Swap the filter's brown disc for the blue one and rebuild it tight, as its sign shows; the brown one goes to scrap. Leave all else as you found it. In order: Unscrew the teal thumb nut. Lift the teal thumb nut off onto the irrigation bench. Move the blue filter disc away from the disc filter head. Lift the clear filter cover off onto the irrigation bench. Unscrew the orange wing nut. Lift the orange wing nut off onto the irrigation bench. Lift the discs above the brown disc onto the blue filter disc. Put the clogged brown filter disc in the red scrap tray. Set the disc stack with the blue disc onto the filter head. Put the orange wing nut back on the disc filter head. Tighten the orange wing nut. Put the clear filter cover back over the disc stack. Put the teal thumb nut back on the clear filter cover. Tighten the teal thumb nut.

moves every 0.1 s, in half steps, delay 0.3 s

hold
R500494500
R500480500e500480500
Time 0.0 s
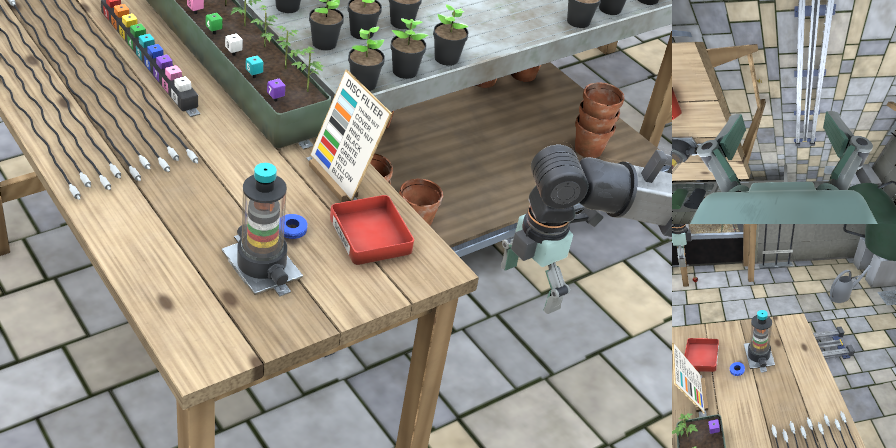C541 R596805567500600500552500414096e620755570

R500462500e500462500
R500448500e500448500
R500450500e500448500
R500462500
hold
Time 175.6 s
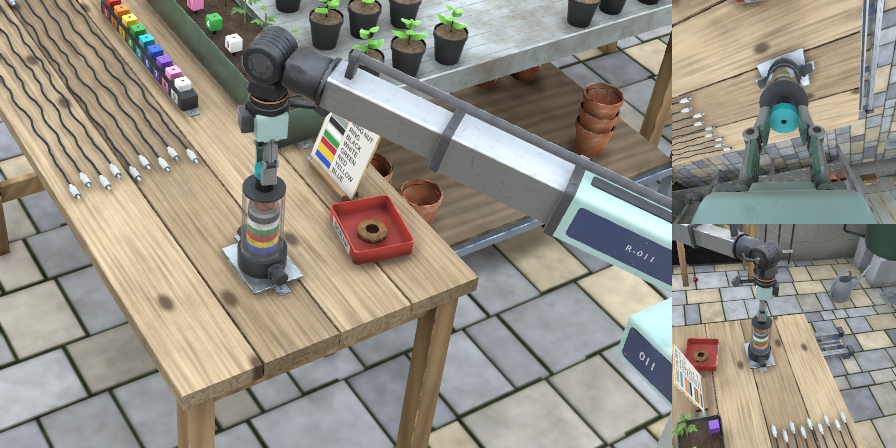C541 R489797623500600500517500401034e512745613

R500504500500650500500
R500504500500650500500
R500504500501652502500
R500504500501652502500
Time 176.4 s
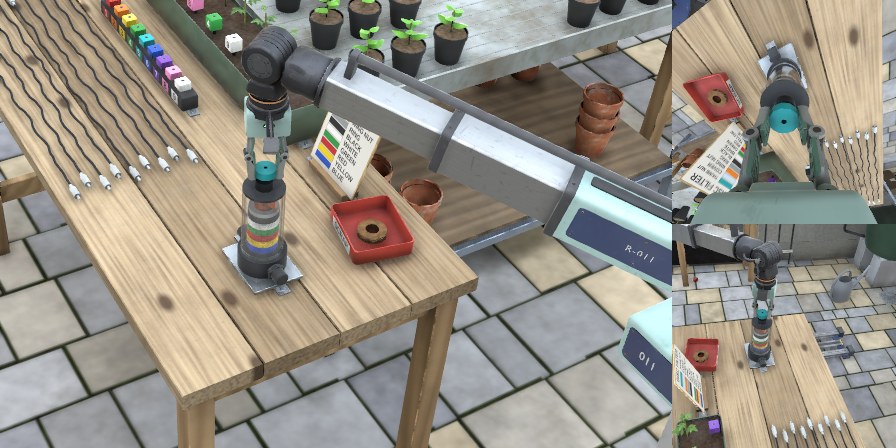C541 R489797623500600500400500497034e512745613

R500502500501652502500
R500502500500652500500
R500502500500652500500
R500502500500642500500
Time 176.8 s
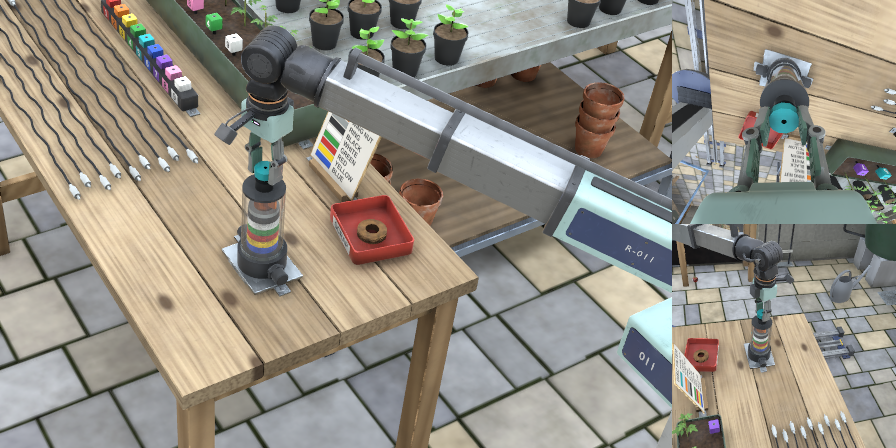C541 R489797623500600500432500573034e512745613

R500502500500602500500
R500502500500556500500
hold
hold
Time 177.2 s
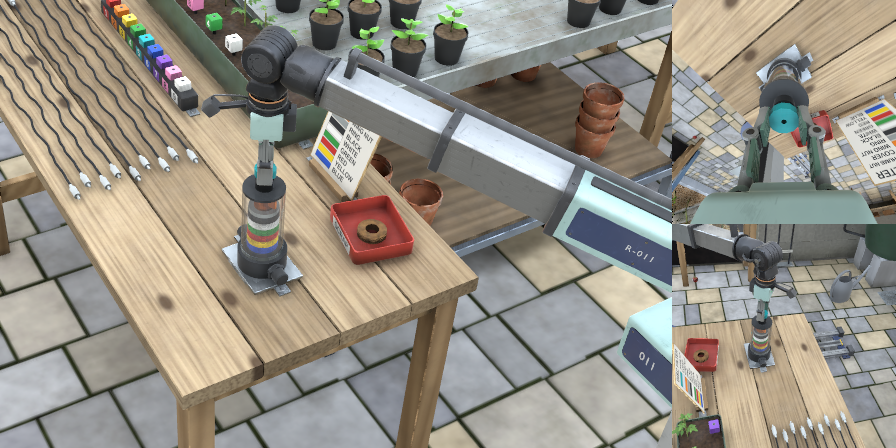C541 R489797623500600500509500600034e512745614

hold
hold
R500502500500500500512
hold
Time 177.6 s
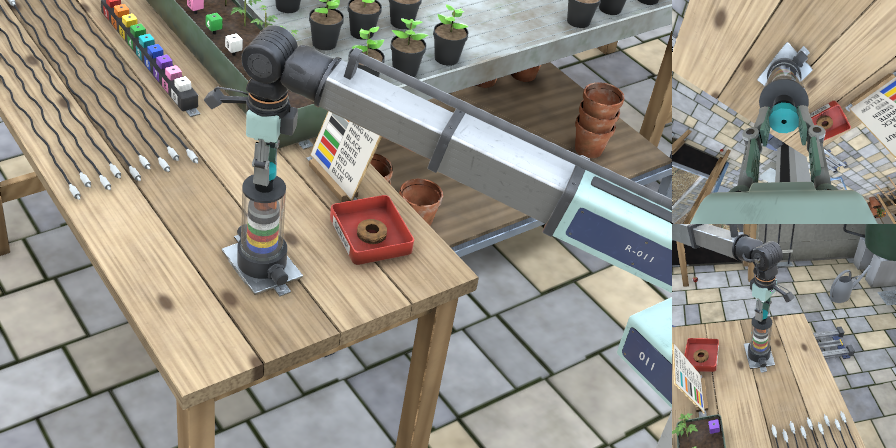C541 R489797623500600500524500597034e512745614

hold
hold
hold
hold
R500500500500472500503
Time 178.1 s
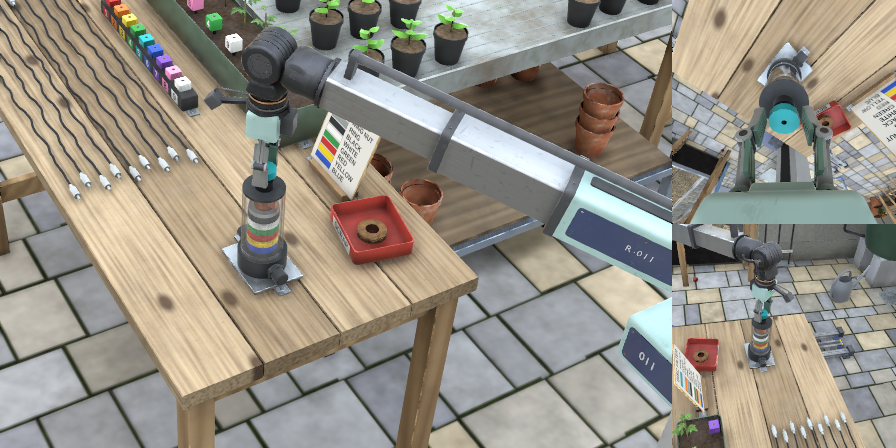C541 R489798623500600500525500597046e512745614

R500500500500426500500
R500500500500380500500
R500500500500354500500
R500500500500346500500
R500500500500344500500
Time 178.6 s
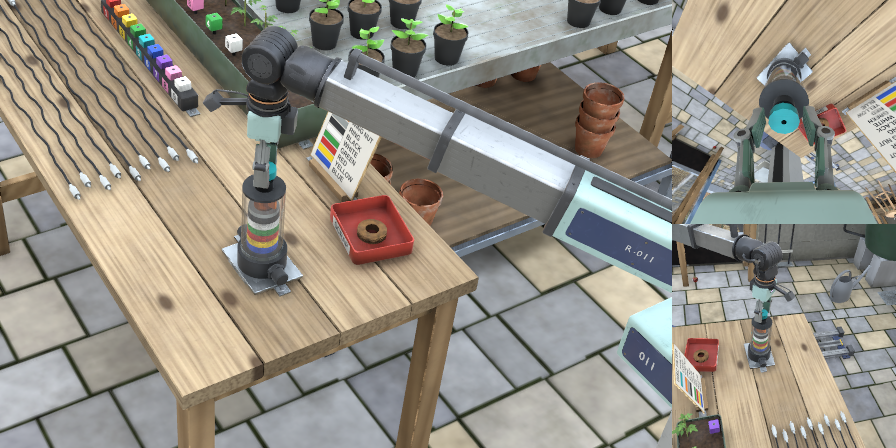C541 R489798623500600500511500599049e512745614

R500500500500344500500
R500500500500344500500
R500500500500342500500
R500500500500342500500
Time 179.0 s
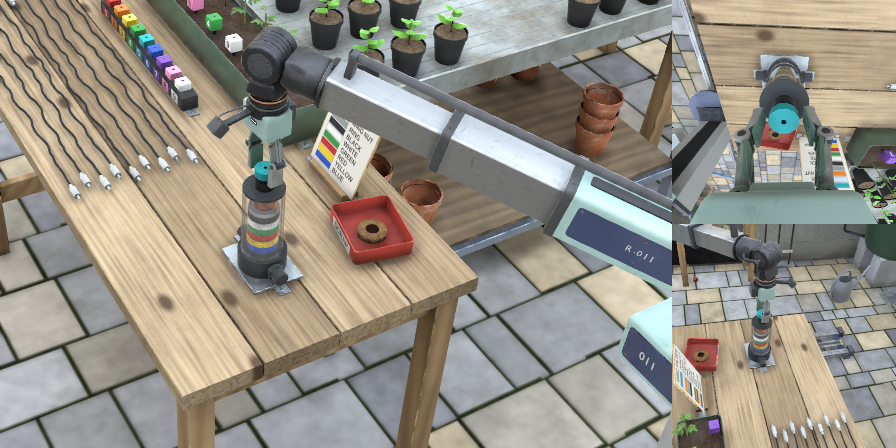C541 R489798623500600500433500574049e512745614

R500500500500342500500
R500500500500344500500
R500500500500344500500
R500500500500344500500
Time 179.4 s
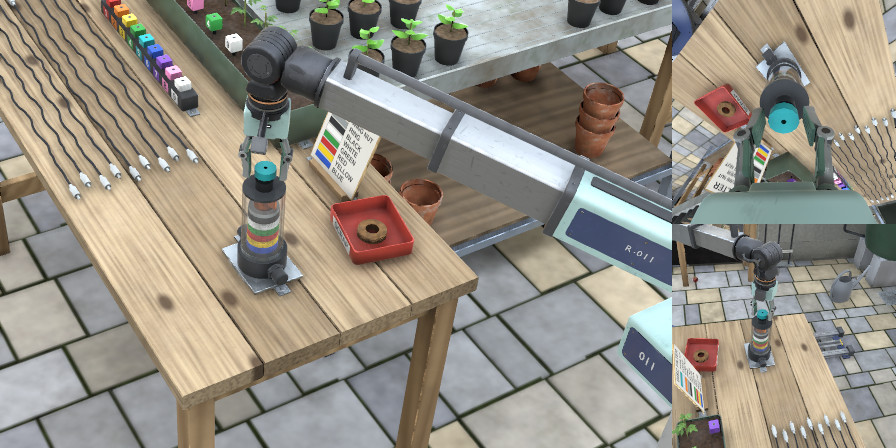C541 R489798623500600500400500494049e512745613

R500500500500342500500
R500498500500342500500
R500498500500342500500
R500500500500344500500
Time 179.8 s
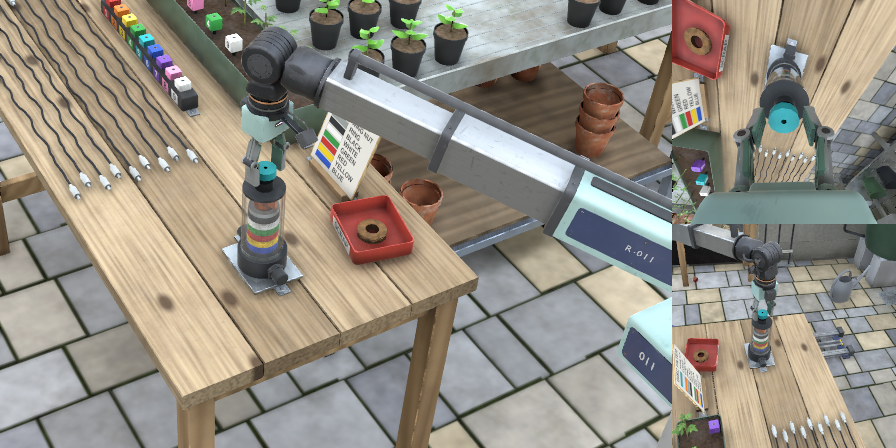C541 R489798623500600500433500426049e512745613

R500500500500344500500
R500500500500344500500
R500500500500342500500
R500500500500342500500
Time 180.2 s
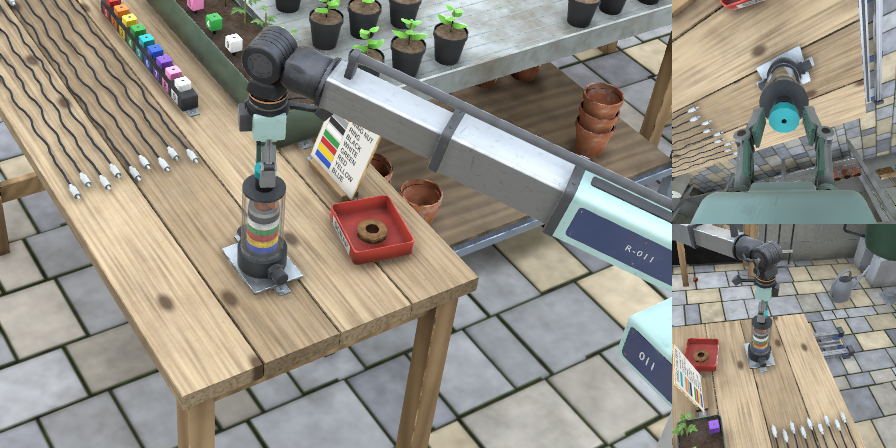C541 R489797623500600500527500404049e512745613

R500500500500342500500
R500500500500344500500
R500500500500362500500
R500500500500394500500
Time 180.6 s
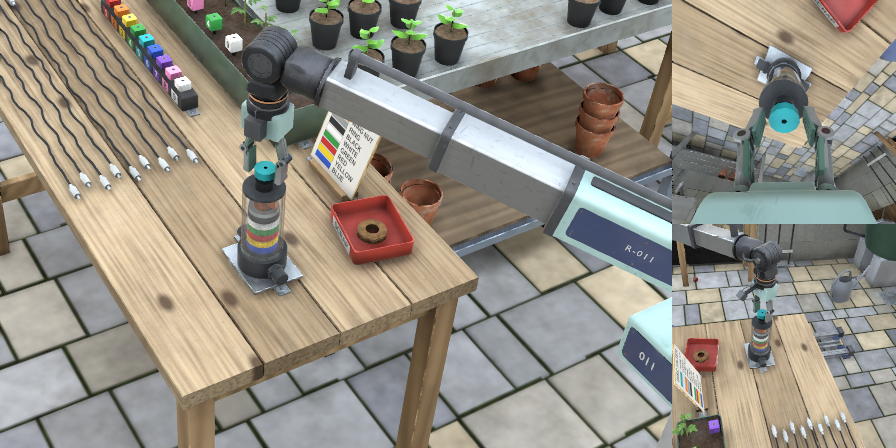C541 R489797623500600500592500461049e512745614

R500500500500434500460
R500500500500466500460
R500500500500488500460
hold
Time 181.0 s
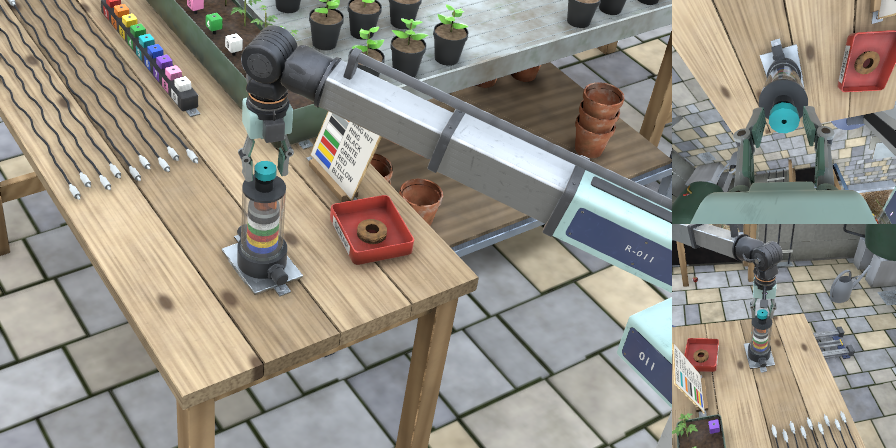C541 R489797623500600500592500539049e512745614

R500500500500500500464
hold
R500500500500526500500
R500500500500570500500
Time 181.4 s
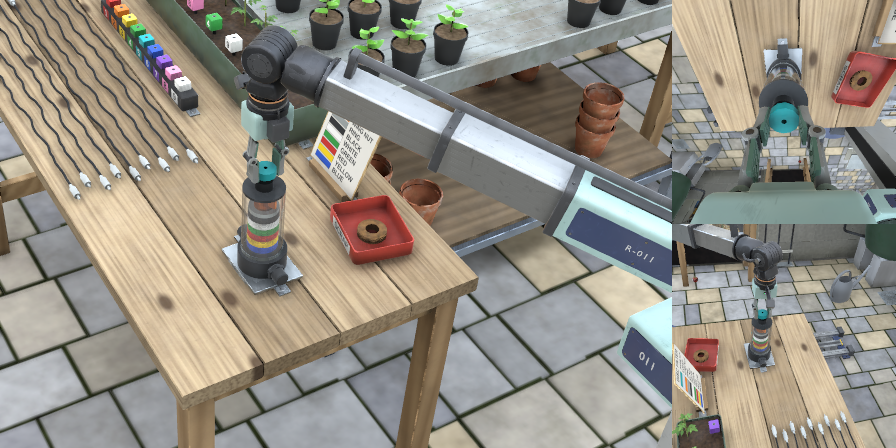C541 R489797623500600500586500552034e512745614

R500500500500612500500
R500500500500638500500
R500500500500646500500
R500500500500648500500
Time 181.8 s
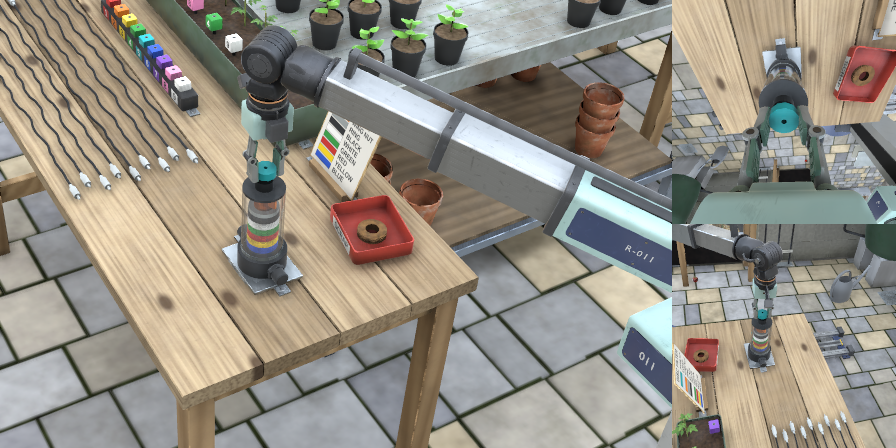C541 R489797623500600500591500540034e512745614

R499500498500648500500
R499500498500648500500
R499500498500650500500
R500500500500650500500
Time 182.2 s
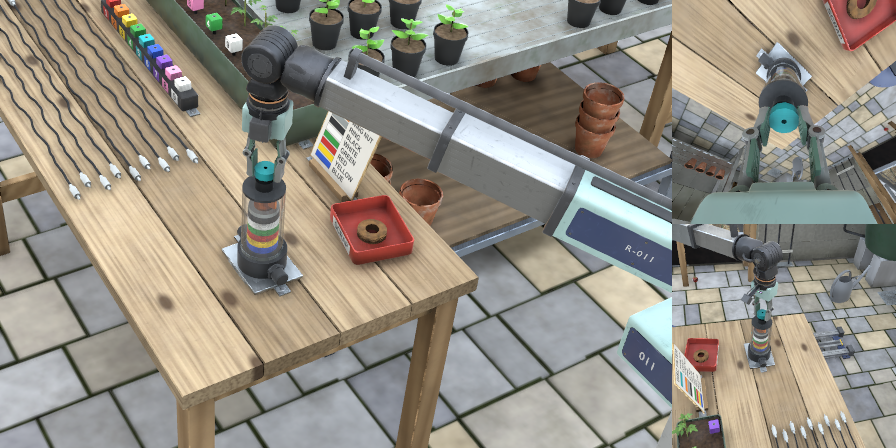C541 R489797623500600500593500463034e512745614

R500500500500650500500
R500500500500648500500
R500500500500648500500
R500500500500648500500
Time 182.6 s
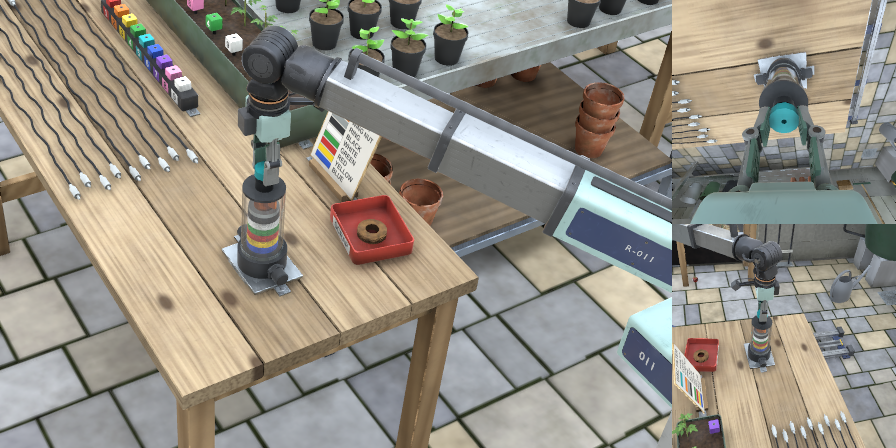C541 R489797623500600500534500406034e512745613

R500500500500648500500
R500500500500650500500
R500500500500650500500
R500500500500650500500
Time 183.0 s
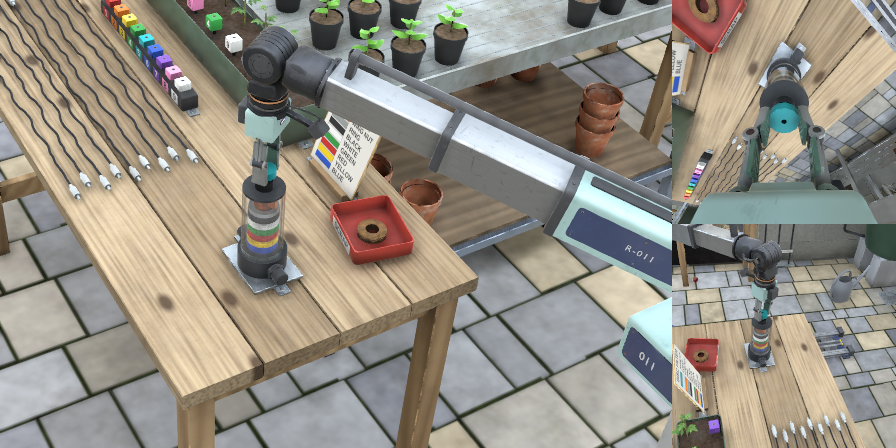C541 R489797623500600500452500412034e512745613

R500500500500648500500
R500500500500648500500
R500500500500648500500
R500500500500648500500
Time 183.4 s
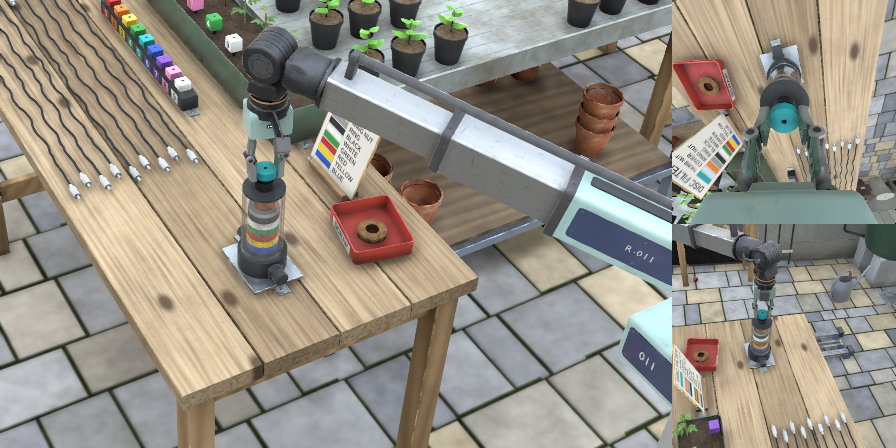C541 R489797623500600500402500478034e512745613

R500500500500648500500
R500500500500650500500
R500500500500650500500
R500500500500650500500
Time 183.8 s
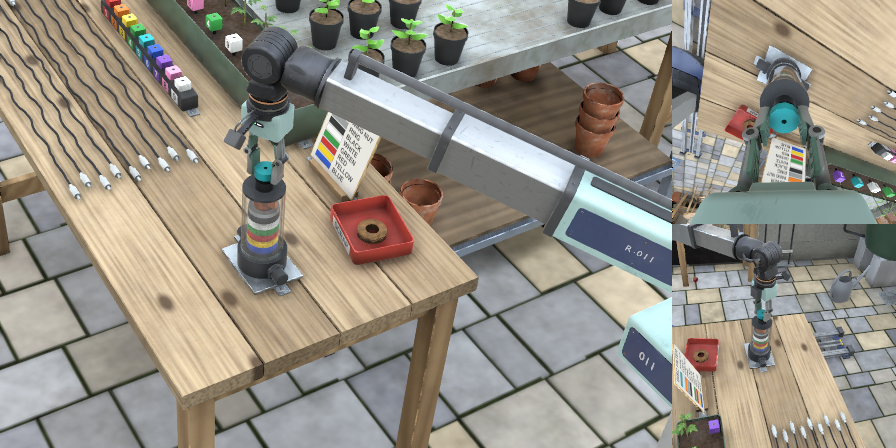C541 R489797623500600500419500558034e512745613

R500500500500624500500
R500500500500578500500
hold
hold
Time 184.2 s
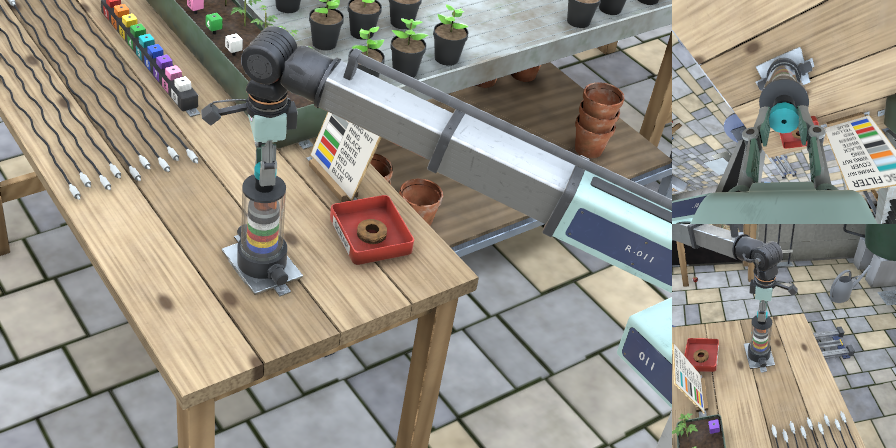C541 R489797623500600500479500598034e512745613

hold
hold
R500500500500500500512
hold
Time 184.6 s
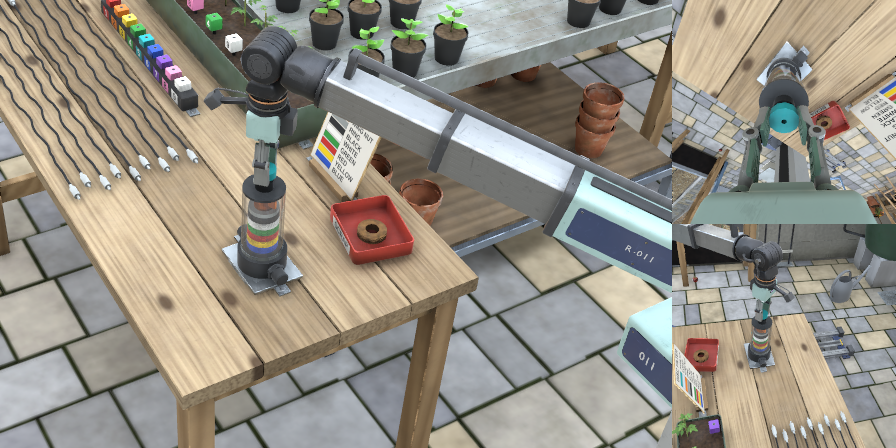C541 R489797623500600500524500597034e512745613

hold
hold
R500500500500492500500
R500500500500452500503
R500500500500404500500
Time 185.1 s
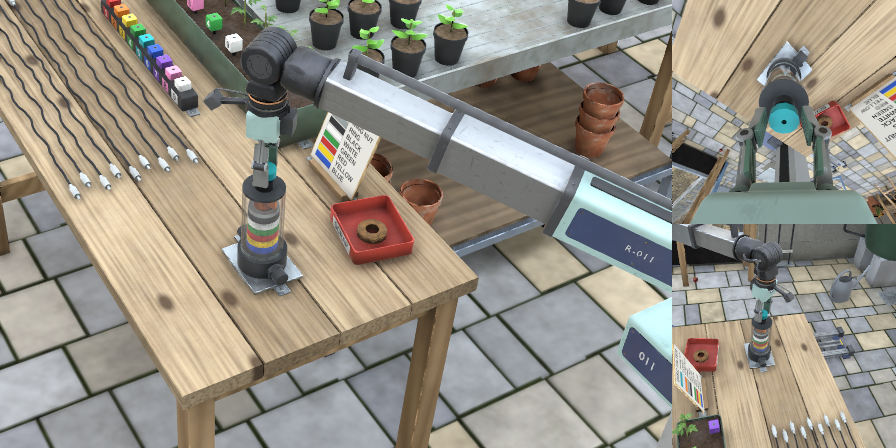C541 R489798623500600500524500597046e512745613

R500500500500366500500
R500500500500348500500
R500500500500344500500
R500500500500342500500
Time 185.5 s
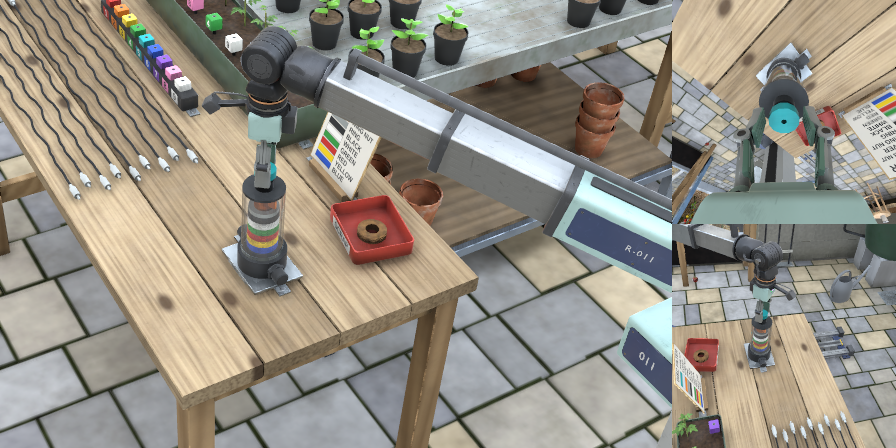C541 R489797623500600500503500600049e512745613

R500500500500342500500
R500500500500342500500
R500500500500344500500
R500500500500344500500
